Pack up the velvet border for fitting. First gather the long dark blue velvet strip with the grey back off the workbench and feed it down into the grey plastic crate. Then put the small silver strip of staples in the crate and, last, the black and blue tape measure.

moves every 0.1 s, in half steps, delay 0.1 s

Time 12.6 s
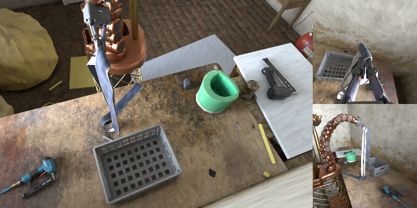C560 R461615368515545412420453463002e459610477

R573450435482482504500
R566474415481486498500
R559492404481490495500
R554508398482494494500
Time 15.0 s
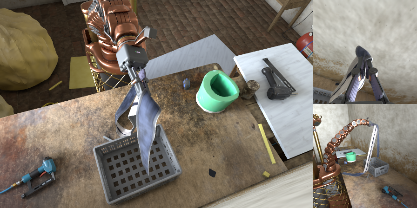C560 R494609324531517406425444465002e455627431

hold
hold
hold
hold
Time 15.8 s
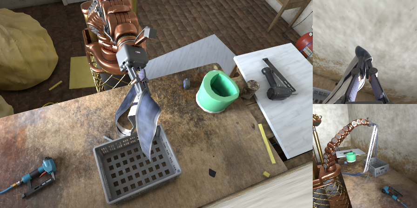C560 R494609324531518406425444465002e455627431

hold
hold
hold
hold
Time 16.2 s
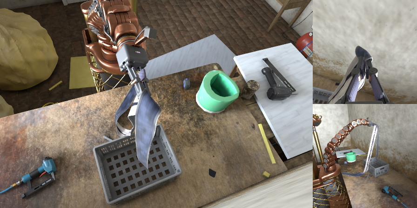C560 R494609324531518406425444465002e455627431

hold
hold
hold
hold
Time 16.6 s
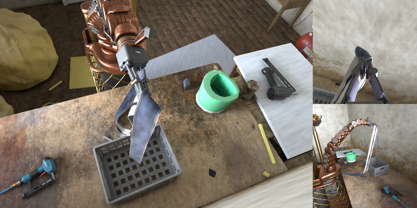C560 R494609324531517406425444465002e455627431

hold
hold
hold
hold
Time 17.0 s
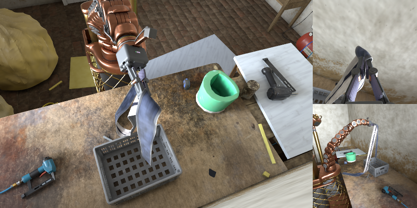C560 R494609324531518406425444465002e455627431

hold
hold
hold
hold
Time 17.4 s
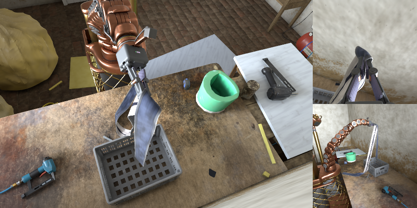C560 R494609324531518406425444465002e455627431

hold
hold
hold
hold
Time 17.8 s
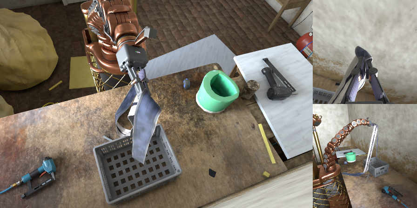C560 R494609324531518406425444465002e455627431

hold
hold
hold
hold
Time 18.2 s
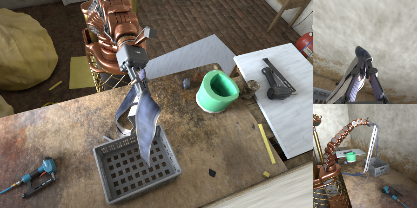C560 R494609324531518406425444465002e455627431

hold
hold
hold
hold
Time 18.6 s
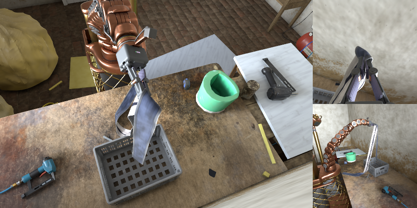C560 R494609324531518406425444465002e455627431

hold
hold
hold
hold
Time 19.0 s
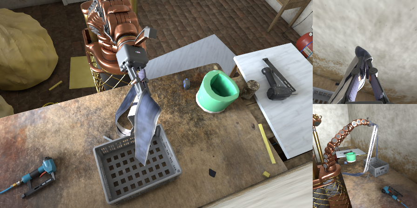C560 R494609324531518406425444465002e455627431

hold
hold
hold
hold
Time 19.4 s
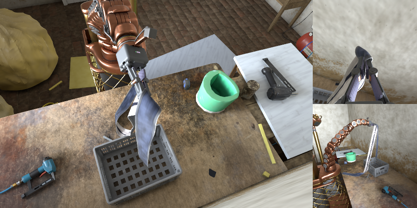C560 R494609324531518406425444465002e455627431

hold
hold
hold
hold
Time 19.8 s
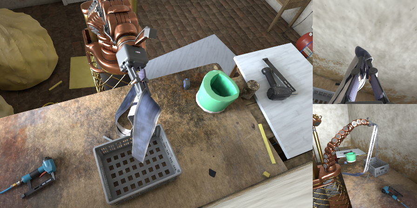C560 R494609324531518406425444465002e455627431

hold
hold
hold
hold
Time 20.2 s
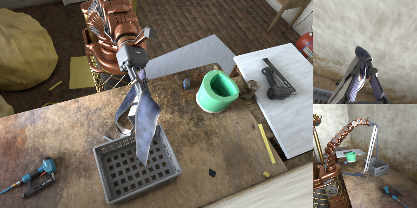C560 R494609324531518406425444465002e455627431

hold
hold
hold
hold
